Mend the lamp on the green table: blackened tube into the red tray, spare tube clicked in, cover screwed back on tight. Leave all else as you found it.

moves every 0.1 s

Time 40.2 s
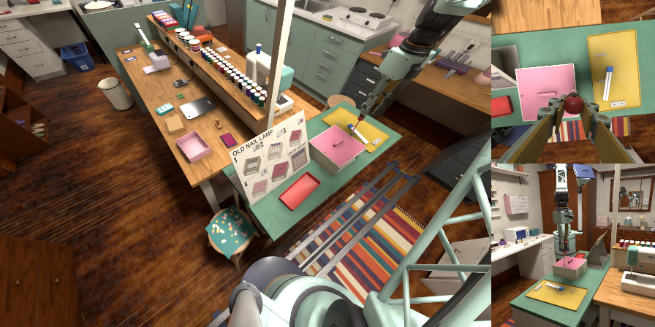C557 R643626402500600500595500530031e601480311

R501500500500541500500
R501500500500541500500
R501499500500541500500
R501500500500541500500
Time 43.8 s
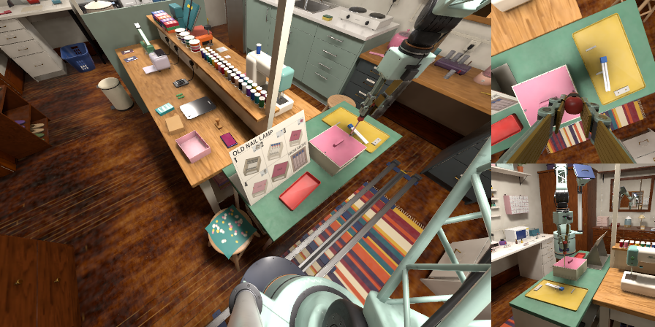C557 R644627402500600500599500517031e601480312

R499502499500457500500
R499502499500457500500
R499502499500457500500
R500502499500457500500
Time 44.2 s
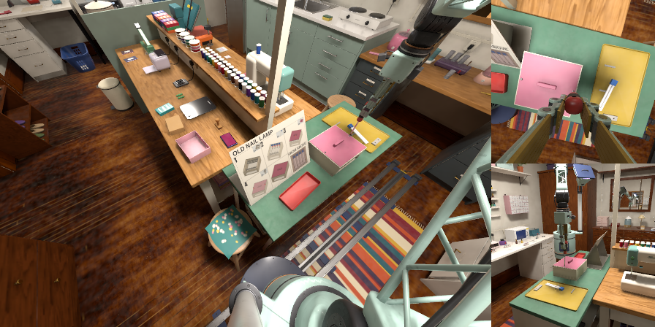C557 R643627402500600500571500571031e600480312

R500502499500457500500
R500502499500457500500
R500502499500457500500
R501502499500457500500
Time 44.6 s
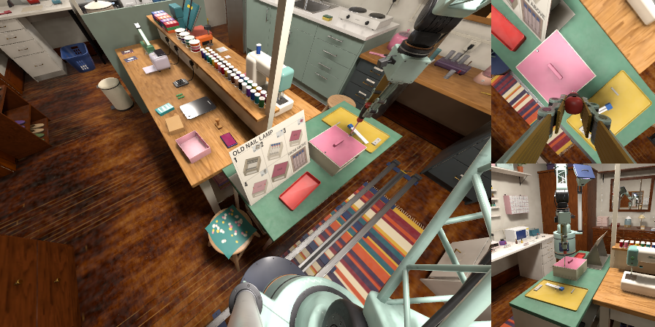C557 R643627402500600500516500599031e600480311

R501502499500457500500
R501502499500457500500
R501502499501457500500
R501502499501457500500
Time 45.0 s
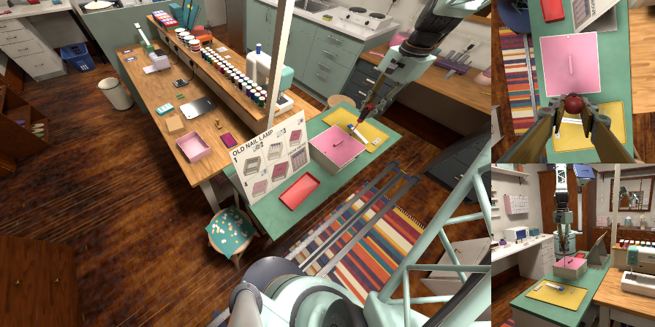C557 R643627401500600499456500590031e601480311

R501502499501457500500
R501502500500467500500
R501502500500484500500
hold
